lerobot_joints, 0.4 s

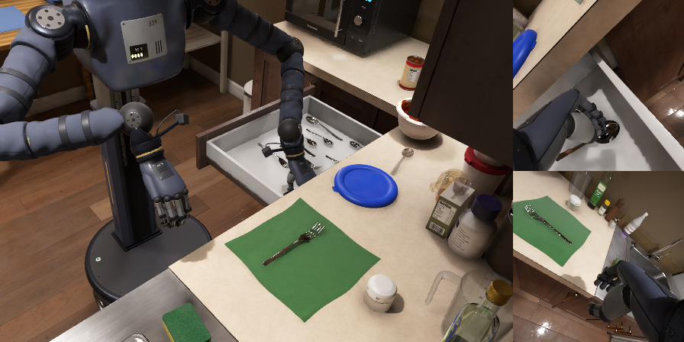R joints 60 49 -64 116 42 -81 60, 541 -188 1023, 0 0 -100, 100 1 0, 34, tips 15 22 125, 21 71 126, 4 71 125, -12 72 122, -27 74 109. L joints 38 54 -72 96 33 -51 57, 490 277 779, -17 0 -99, -99 0 17, 0, tips 15 -38 124, 21 -51 126, 4 -51 125, -12 -48 122, -27 -49 110. Torso joints 776. Base. Camera 1175 -554 1741, -56 54 -63, 65 76 7
{"right_j1.pos": 60.0, "right_j2.pos": 49.3, "right_j3.pos": -64.3, "right_j4.pos": 116.3, "right_j5.pos": 41.5, "right_j6.pos": -81.3, "right_j7.pos": 60.4, "right_grip.pos": 35, "right_thumb_x.pos": 15.1, "right_thumb_y.pos": 22.3, "right_thumb_z.pos": 124.5, "right_index_x.pos": 20.9, "right_index_y.pos": 71.3, "right_index_z.pos": 125.6, "right_middle_x.pos": 4.1, "right_middle_y.pos": 71.3, "right_middle_z.pos": 125.4, "right_ring_x.pos": -12.4, "right_ring_y.pos": 72.2, "right_ring_z.pos": 121.7, "right_little_x.pos": -27.3, "right_little_y.pos": 73.9, "right_little_z.pos": 109.2, "left_j1.pos": 37.9, "left_j2.pos": 53.5, "left_j3.pos": -72.4, "left_j4.pos": 96.0, "left_j5.pos": 32.7, "left_j6.pos": -50.6, "left_j7.pos": 56.5, "left_grip.pos": 0, "left_thumb_x.pos": 15.0, "left_thumb_y.pos": -37.6, "left_thumb_z.pos": 124.3, "left_index_x.pos": 21.3, "left_index_y.pos": -50.6, "left_index_z.pos": 125.5, "left_middle_x.pos": 4.1, "left_middle_y.pos": -51.2, "left_middle_z.pos": 125.1, "left_ring_x.pos": -12.4, "left_ring_y.pos": -47.6, "left_ring_z.pos": 122.0, "left_little_x.pos": -27.4, "left_little_y.pos": -49.3, "left_little_z.pos": 109.5, "t1.pos": 775.7, "forward.pos": 0.0, "left.pos": 0.0, "turn_left.pos": 0.0}

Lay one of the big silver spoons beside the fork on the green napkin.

{"right_j1.pos": 60.0, "right_j2.pos": 49.2, "right_j3.pos": -64.4, "right_j4.pos": 116.2, "right_j5.pos": 41.5, "right_j6.pos": -81.3, "right_j7.pos": 60.3, "right_grip.pos": 35, "right_thumb_x.pos": 15.2, "right_thumb_y.pos": 22.3, "right_thumb_z.pos": 124.5, "right_index_x.pos": 20.9, "right_index_y.pos": 71.0, "right_index_z.pos": 125.7, "right_middle_x.pos": 4.1, "right_middle_y.pos": 71.2, "right_middle_z.pos": 125.4, "right_ring_x.pos": -12.4, "right_ring_y.pos": 71.4, "right_ring_z.pos": 121.8, "right_little_x.pos": -27.2, "right_little_y.pos": 73.8, "right_little_z.pos": 109.2, "left_j1.pos": 38.1, "left_j2.pos": 54.0, "left_j3.pos": -72.2, "left_j4.pos": 97.0, "left_j5.pos": 33.0, "left_j6.pos": -51.2, "left_j7.pos": 56.5, "left_grip.pos": 0, "left_thumb_x.pos": 16.9, "left_thumb_y.pos": -52.0, "left_thumb_z.pos": 119.4, "left_index_x.pos": 20.4, "left_index_y.pos": -41.7, "left_index_z.pos": 122.0, "left_middle_x.pos": 4.6, "left_middle_y.pos": -48.3, "left_middle_z.pos": 123.3, "left_ring_x.pos": -12.4, "left_ring_y.pos": -47.0, "left_ring_z.pos": 121.9, "left_little_x.pos": -27.2, "left_little_y.pos": -48.7, "left_little_z.pos": 109.4, "t1.pos": 775.7, "forward.pos": 0.0, "left.pos": 0.0, "turn_left.pos": 0.0}
